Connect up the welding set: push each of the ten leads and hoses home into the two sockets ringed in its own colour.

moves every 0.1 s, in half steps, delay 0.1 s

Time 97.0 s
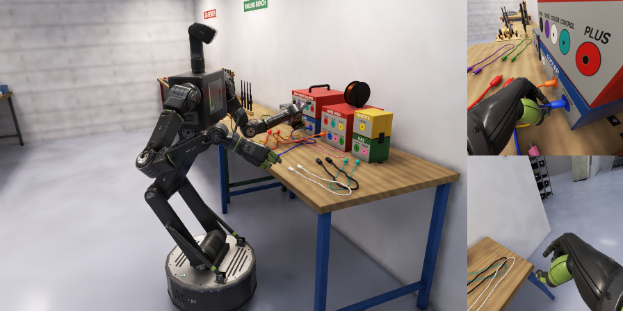C520 R531611535563561548561500421019t515523624i515571625m506543574r490540566l478539559e417614546 L606653767554582519534500406000t516457622i518448624m506457569r490459562l479460556e517635720

Lt505467480i507532479l500500498
Lt506464477i508536475m500500497r500499497l500500498
Lt502491497i502509496m500500507r500500506l500501505
Lt504474487i505526486m500500505r500500504l500501504
L512496504t508460473i510539471m500499501r499499501l500500501
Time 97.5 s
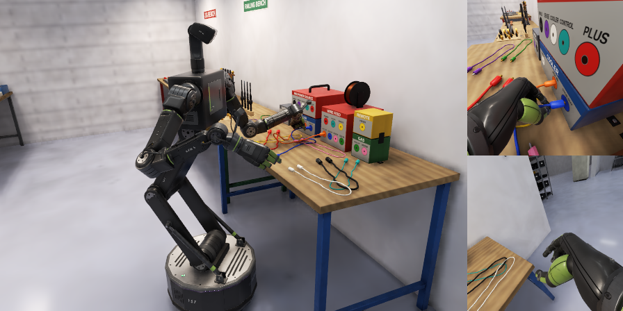C520 R531611535563561548561500421019t515523624i515571625m506543574r490540566l478539559e417614546 L606653767553582520535500406000t515456622i517447624m506457569r491460562l479461556e517635720

L513496502t508460472m500500497r500500497
L516496502i510539470m500500497r500500497l501499498
L518496503i510540470m500500497r500499497l501499498
L521496505501502498500t508462473m500500497r500499497l501499498
L525496506m500500497l500500498
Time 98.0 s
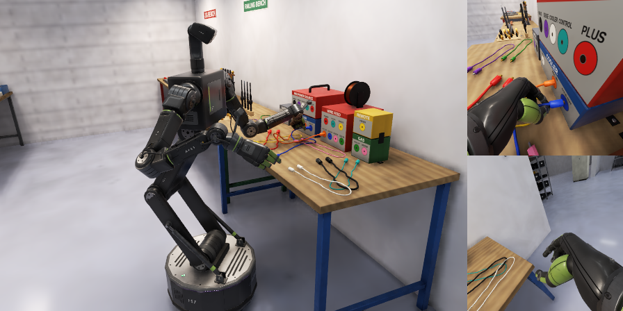C520 R530611535563561548561500421019t515523624i515571625m506543574r490540566l478539559e417614546 L607653767553582520535500406000t514453621i516446624m507456566r490458559l479459554e518634719

L527496507m500500497r500499498l500500498
L527496507t509464474m500499498r499499498
Ll500499499
Lm500499499l500499499
L525494506
Lt510465475
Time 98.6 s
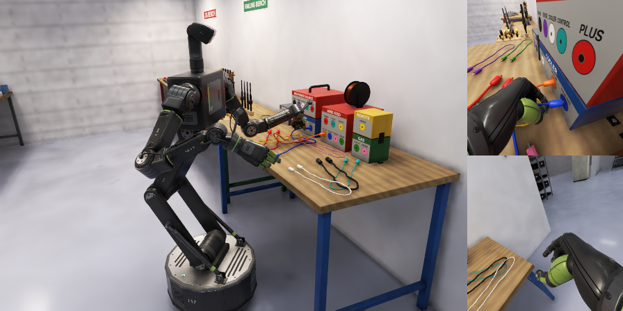C520 R530611535563561548561500421019t515523624i515571625m506543574r490540566l478539559e418614546 L607653767552583520535500406000t512452620i516445624m507455563r490457557l478459551e519634720

hold
Lt510466476
L525492503
L526492502
L529492501
L530490500
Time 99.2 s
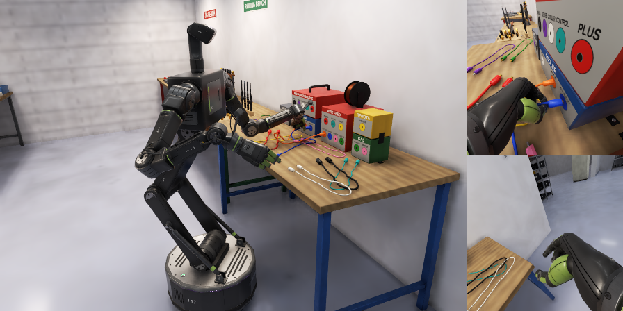C520 R530611535563561548561500421019t515523624i515571625m506543574r490540566l478539559e418614546 L608653766552583520535500406000t512450619i516444624m507455563r490457556l478458551e519634719

hold
hold
L527490500
L528488499
L530488497
L531488495
